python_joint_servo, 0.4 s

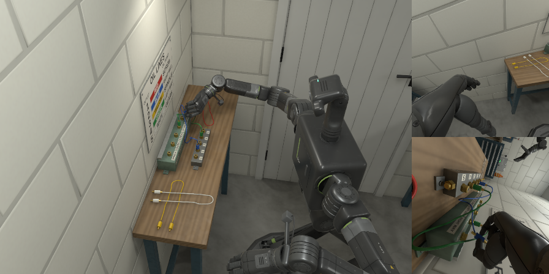R joints 5 65 12 85 124 -56 -138, 514 -480 108, 92 1 -39, 1 100 5, 2, tips 19 34 106, 18 58 107, 7 45 63, -10 43 56, -22 42 51. L joints 99 99 -65 115 107 -77 26, 346 401 257, 0 -34 -94, -100 0 0, 96, tips 15 12 123, 21 -106 124, 4 -106 125, -13 -107 122, -28 -104 102. Torso joints 283. Base. Camera 522 955 1296, -6 -73 -69, -100 8 0
right.servo_j([0.089, 1.126, 0.204, 1.487, 2.173, -0.969, -2.402])
right.gripper.move(0.002)
right.move_thumb(0.019, 0.034, 0.106)
right.move_index(0.018, 0.058, 0.107)
right.move_middle(0.007, 0.045, 0.063)
right.move_ring(-0.010, 0.043, 0.056)
right.move_little(-0.022, 0.042, 0.051)
left.servo_j([1.730, 1.736, -1.133, 2.008, 1.874, -1.351, 0.455])
left.gripper.move(0.096)
left.move_thumb(0.015, 0.012, 0.123)
left.move_index(0.021, -0.106, 0.124)
left.move_middle(0.004, -0.106, 0.125)
left.move_ring(-0.013, -0.107, 0.122)
left.move_little(-0.028, -0.104, 0.102)
torso.move(0.283)
base.move(0.000, 0.000, 0.000)

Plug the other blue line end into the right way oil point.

right.servo_j([0.084, 1.097, 0.220, 1.493, 2.147, -0.954, -2.472])
right.gripper.move(0.000)
right.move_thumb(0.020, 0.041, 0.103)
right.move_index(0.019, 0.052, 0.104)
right.move_middle(0.007, 0.045, 0.064)
right.move_ring(-0.010, 0.043, 0.057)
right.move_little(-0.021, 0.041, 0.052)
